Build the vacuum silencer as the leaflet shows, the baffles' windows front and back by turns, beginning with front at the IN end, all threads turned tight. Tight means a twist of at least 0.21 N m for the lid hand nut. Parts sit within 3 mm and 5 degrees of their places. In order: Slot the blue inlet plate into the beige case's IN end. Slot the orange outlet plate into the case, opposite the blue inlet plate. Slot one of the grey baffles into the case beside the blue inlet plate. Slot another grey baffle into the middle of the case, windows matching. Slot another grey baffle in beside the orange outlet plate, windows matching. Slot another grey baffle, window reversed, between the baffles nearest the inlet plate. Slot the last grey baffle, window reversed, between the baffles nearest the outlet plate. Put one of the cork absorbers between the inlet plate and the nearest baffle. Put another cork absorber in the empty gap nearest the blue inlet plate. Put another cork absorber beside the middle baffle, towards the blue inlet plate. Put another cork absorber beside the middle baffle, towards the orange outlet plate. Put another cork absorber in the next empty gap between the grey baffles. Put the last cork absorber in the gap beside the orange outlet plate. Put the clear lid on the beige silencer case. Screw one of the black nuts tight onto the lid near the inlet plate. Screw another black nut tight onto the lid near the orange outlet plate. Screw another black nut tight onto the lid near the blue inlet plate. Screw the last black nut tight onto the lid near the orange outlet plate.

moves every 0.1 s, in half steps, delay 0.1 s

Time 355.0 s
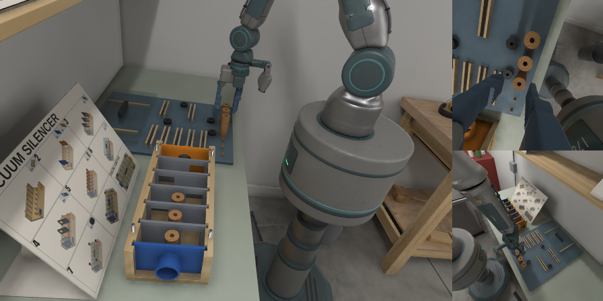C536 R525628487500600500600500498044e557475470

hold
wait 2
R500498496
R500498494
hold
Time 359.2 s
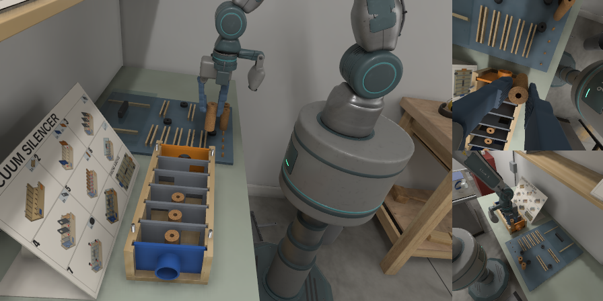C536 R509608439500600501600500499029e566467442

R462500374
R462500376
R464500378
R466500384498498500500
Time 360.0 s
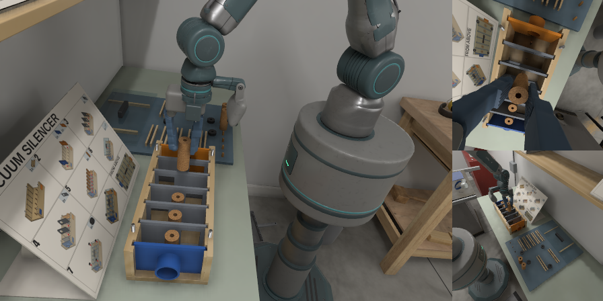C536 R494610395500600501600500500029e555475421

R500518498
R502514500
R502510500
R502508502
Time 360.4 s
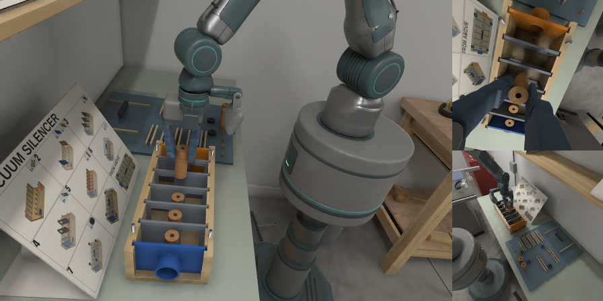C536 R494614394500600500600500500029e552478419

hold
hold
R504498502
hold
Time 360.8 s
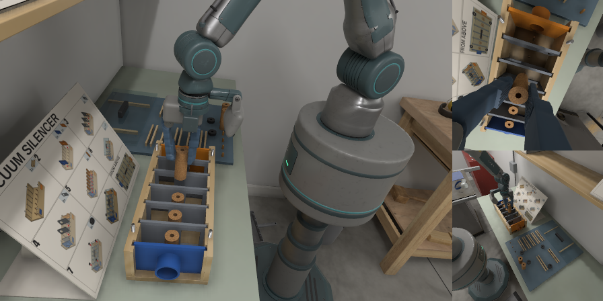C536 R494615394500600500600500500029e551478419

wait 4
R502496504
hold
R502498504
hold
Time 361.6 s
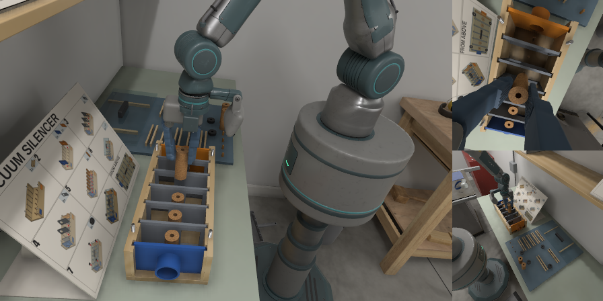C536 R494615394500600500600500500029e551478419

hold
R504512502498500500500
R504528502498498498500
R502550502
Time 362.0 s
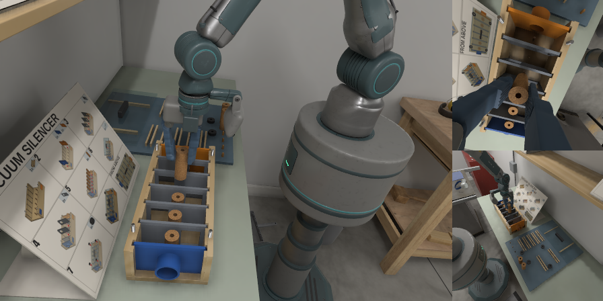C536 R494616394500600500600500500029e550479419

R500562500
R502552500
R504532502
R504518502
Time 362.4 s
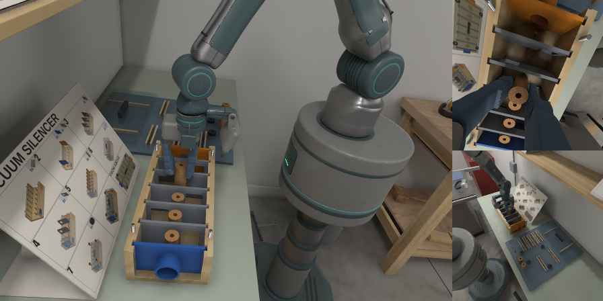C536 R494628394501600500600499501029e544485416

R504520502
R502534502
R502548502
R502544502
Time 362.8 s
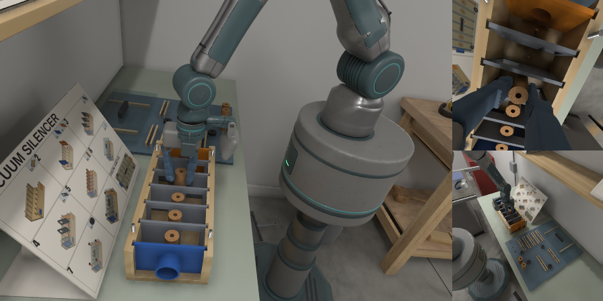C536 R494633394501600500600499501029e540488415

R502528502
R502510502
R502502502
hold
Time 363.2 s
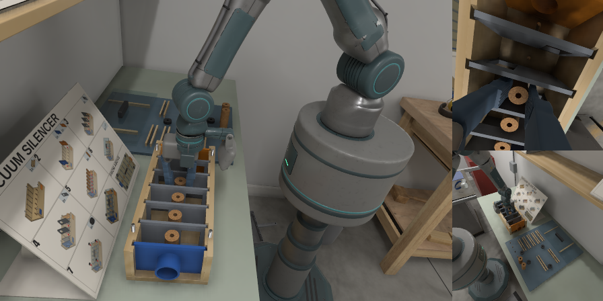C536 R494640394501600500600499501029e537492413

hold
R502502502500500500515
hold
hold
hold
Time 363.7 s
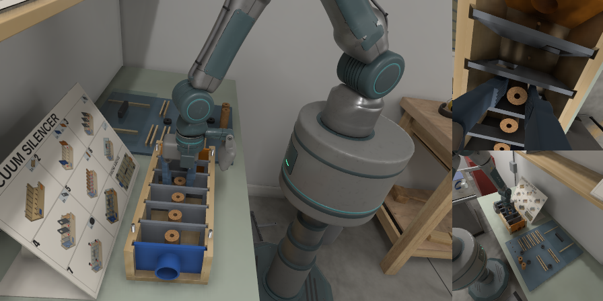C536 R494640394501600500600499501043e537493413

hold
hold
hold
hold
R506484500
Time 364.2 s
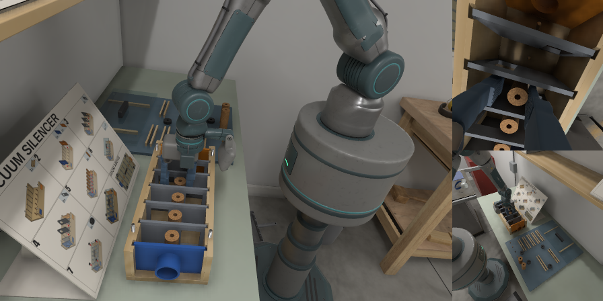C536 R494640394501600500600499501044e537493413

R508468500500500502500
R508440502
R506418506
R508410516
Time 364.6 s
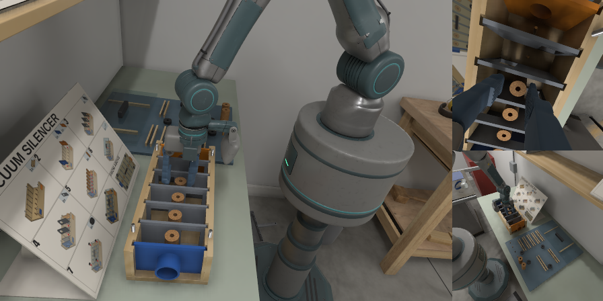C536 R495632394500600500600500501044e540488414

R511420534
R521448564500502500500
R528472593
R534490616
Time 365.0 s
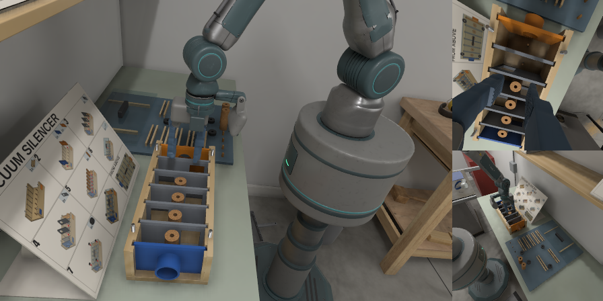C536 R498619404499600499600501500044e550478422

R537496626
R539498630
R539498628
R539498628502502500500
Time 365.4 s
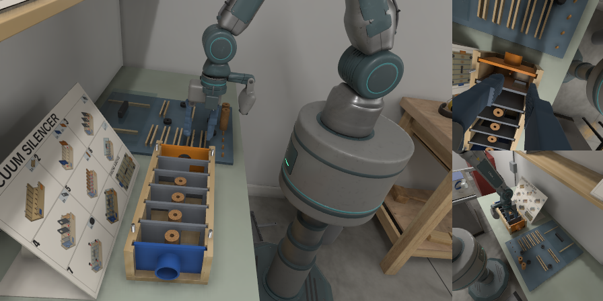C536 R505618429499600498600501500044e555473435

R539498630
R539498630
R540498630
R540500630504502498500
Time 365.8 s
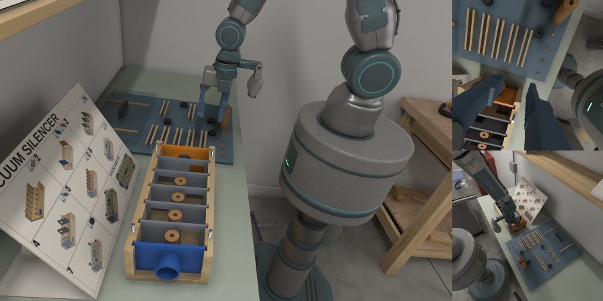C536 R513618455499600498600501499044e559470448

R540500630
R538500630
R539500626
R535508612
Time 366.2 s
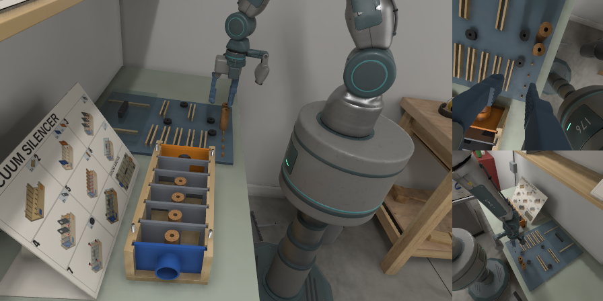C536 R520618481500600498600500498044e562470462

R529518590
R516536558
R508548530
R502542508
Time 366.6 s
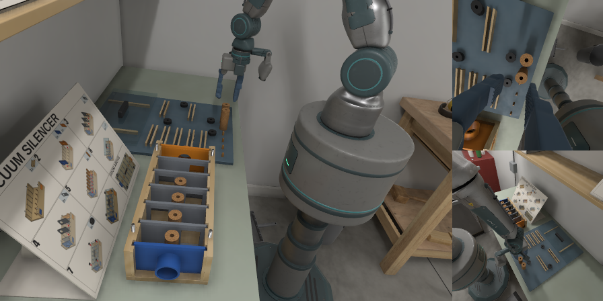C536 R525623498500600498600500498044e562473473

R502524500
hold
hold
hold
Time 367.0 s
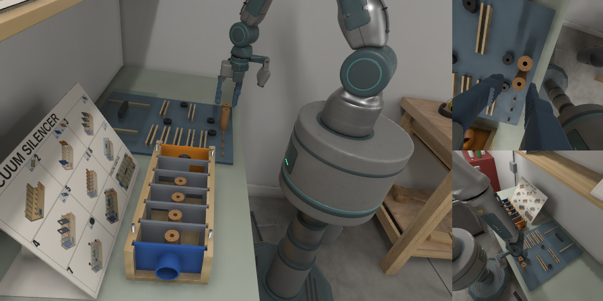C536 R525628498500600499600500498044e558477476

hold
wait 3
R502498496
R502498494
hold
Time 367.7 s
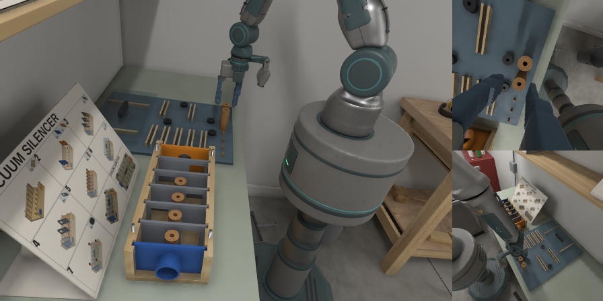C536 R525628498500600499600500498044e558477476

hold
hold
R502510498
R502522498
R502540498
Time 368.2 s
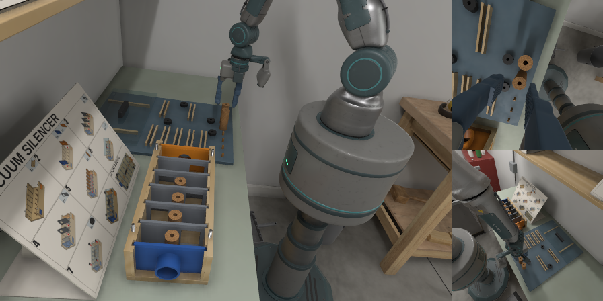C536 R525629498500600500600500498044e557477476

R500550498
R498546496
R496530496
R498512498
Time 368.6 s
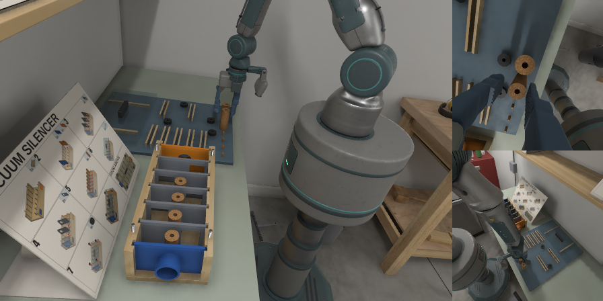C536 R525638498500600499600500498044e550484481

hold
hold
R500496498500500500460
R500498498500500500460
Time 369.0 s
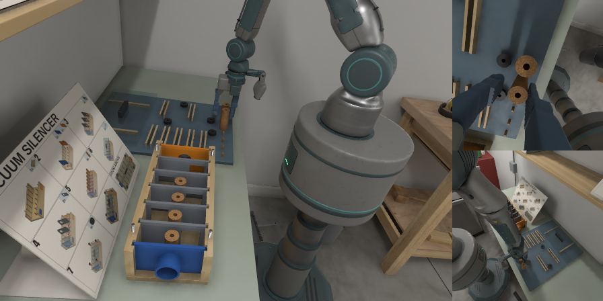C536 R525640498500600499600500498044e549485482

R502498498500500500460
R502498498500500500466
hold
hold
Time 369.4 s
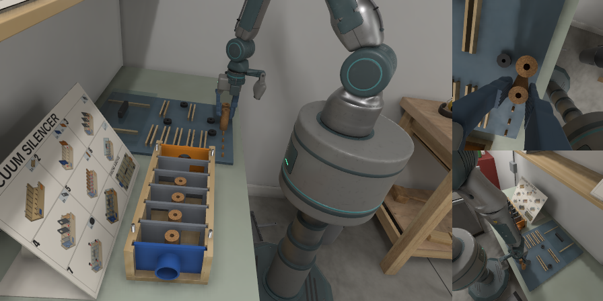C536 R524640498500600499600500498029e549485482

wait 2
R502484498
R502466498
R502434498
R502408496
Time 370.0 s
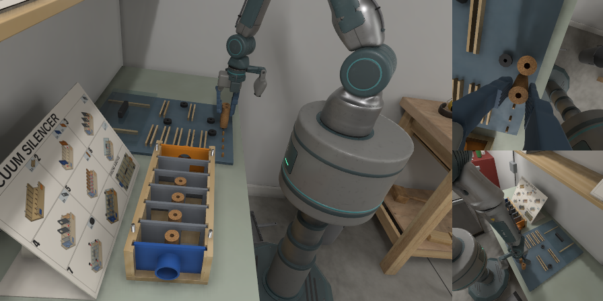C536 R524636498500600499600500498029e551483480

R498388486
R494386470500500500500
R482406440
R471434410
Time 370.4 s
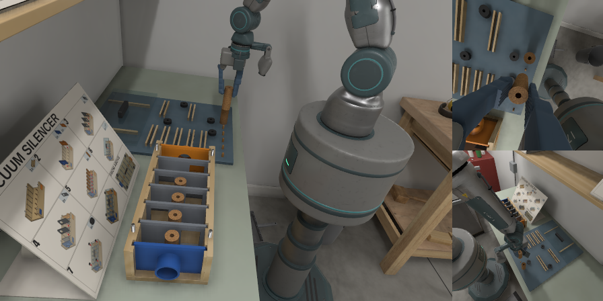C536 R523614494499600500600501498029e565471469

R463466386
R459486374
R457496368498498500500
R457498366
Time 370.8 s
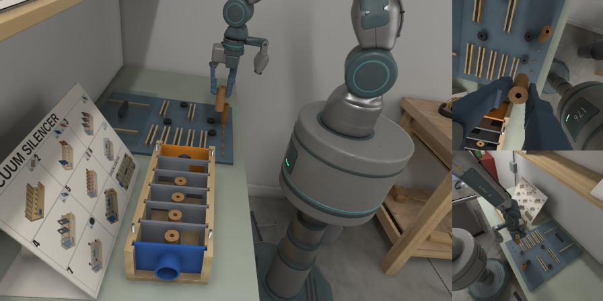C536 R515608472500600501600500498029e569466456

R457500366
R460500366
R458498366496498502500
R458498366
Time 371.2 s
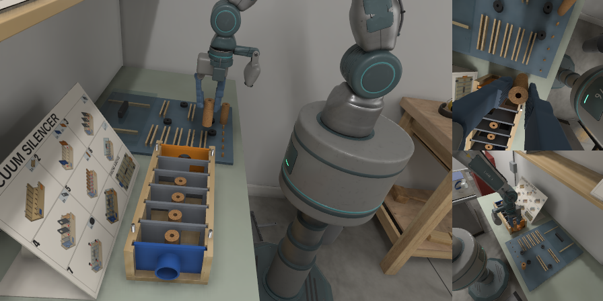C536 R506608445500600501600500499029e564467445

R459500368
R459502372
R465506386
R471512408
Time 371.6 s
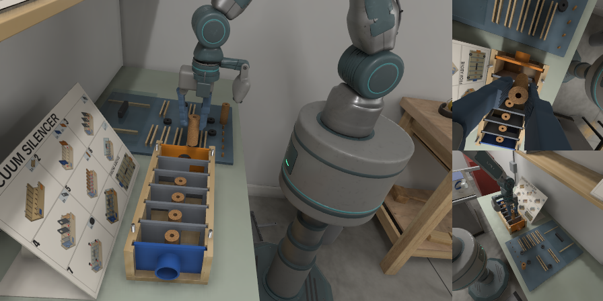C536 R497608419500600501600500500029e559471433

R482520442
R492524472
R500522492
R502516500
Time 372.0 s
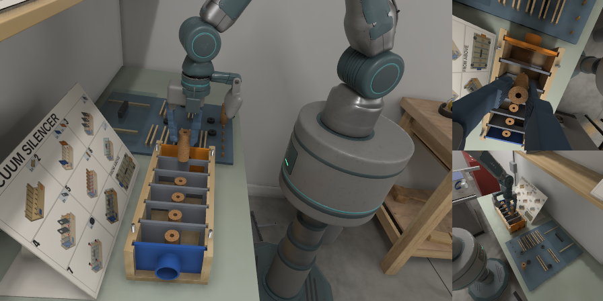C536 R494612408500600500600500500029e553475427

R504512502
R504508502
R502504500
hold
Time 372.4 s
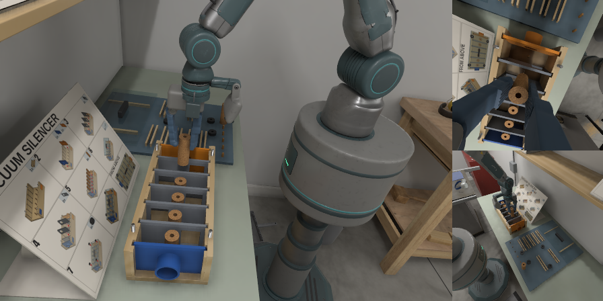C536 R494615408500600500600500500029e551476426

hold
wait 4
R504496506
hold
hold
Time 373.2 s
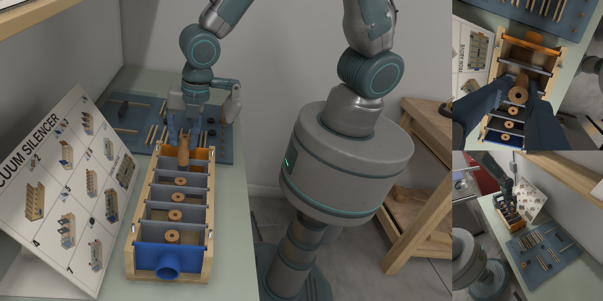C536 R494615408500600500600500500029e551477426

R502498502
hold
R502500502
R502510502500498500500
R502526500
R502548500
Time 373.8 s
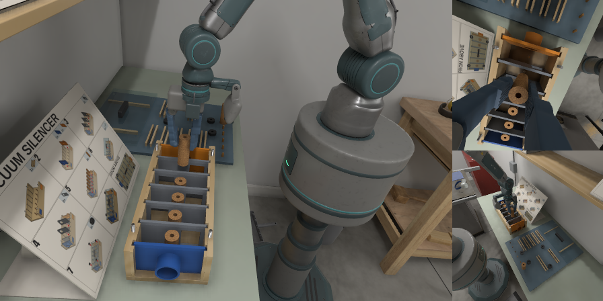C536 R494616409500600500600500500029e551477426

R502562500
R504554502
R504534502
R504520502
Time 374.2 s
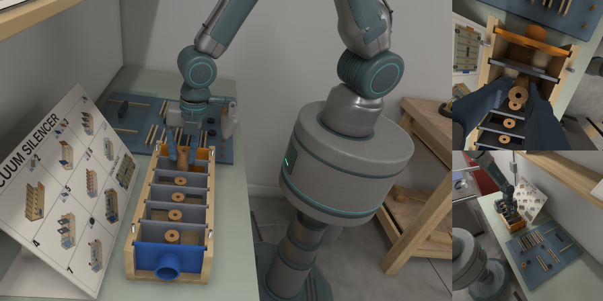C536 R494627408500600500600500501029e543483423

R502518502
R500532500
R502546502
R502544502
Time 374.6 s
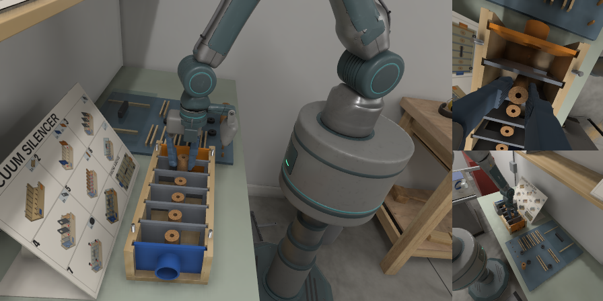C536 R494633408500600500600500501029e540486422

R502530502
R504514502
hold
hold
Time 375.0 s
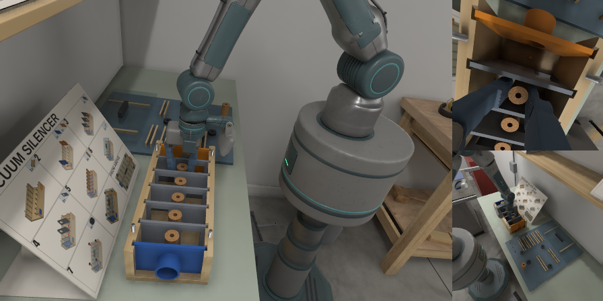C536 R494640408500600500600500501029e536490421

R502502502500500498515
hold
hold
hold
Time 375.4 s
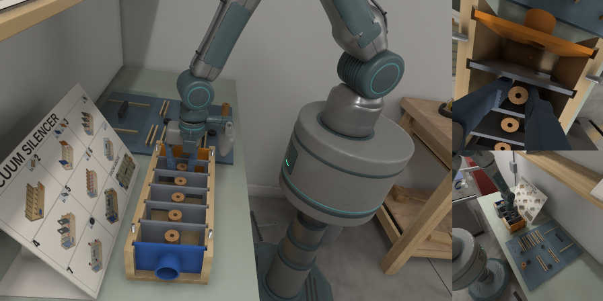C536 R494640409500600500600500501035e535491421

hold
hold
R506486500
R510468500
R510440502
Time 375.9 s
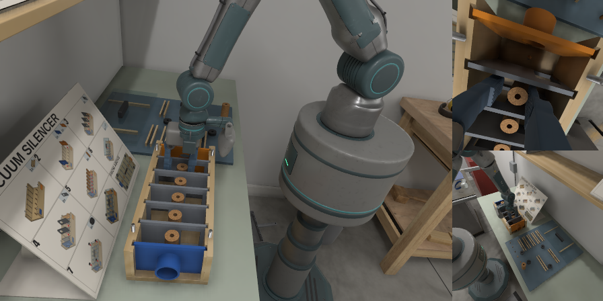C536 R494640408500600500600500501044e536491421

R506418504
R506410516
R511420532
R521446562
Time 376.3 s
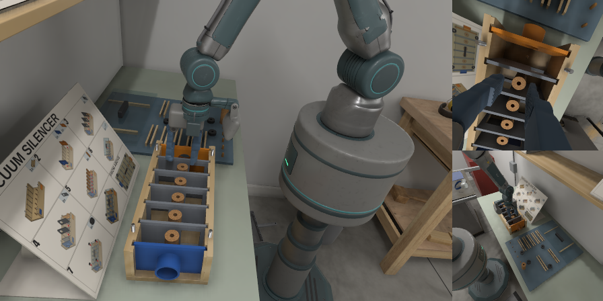C536 R495625409500600500600500501044e545481424

R526472588
R534490611
R538496623500502500500
R540498629
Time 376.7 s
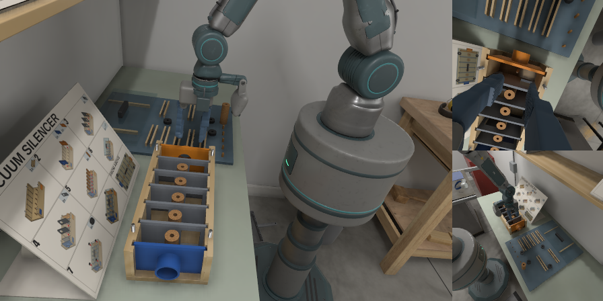C536 R500618426500600499600500501044e552474434

R540498629
R539498628
R541498628
R541500628
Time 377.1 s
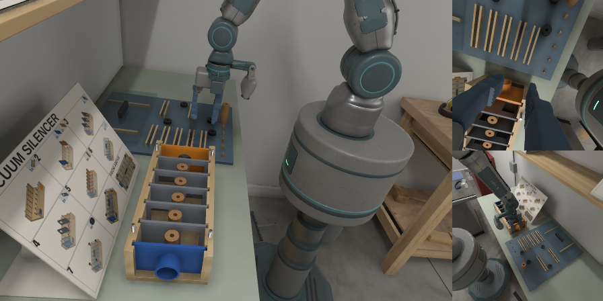C536 R508618451500600498600500500044e556472448

R541500626504502500500
R539498626
R539498628
R540498628
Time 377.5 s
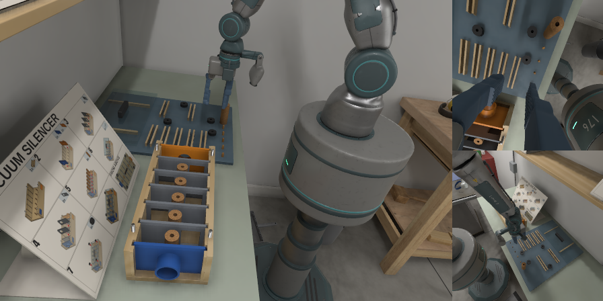C536 R516618477499600498600501499044e561471461

R538500624
R534508606
R528522584504502498500
R518538554
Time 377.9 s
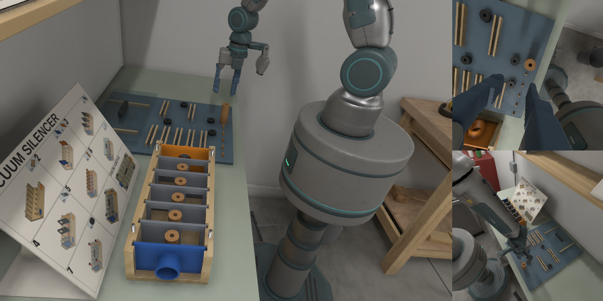C536 R523619502499600498600501499044e564473474

R508548526
R504540508
R502522502
R502506500
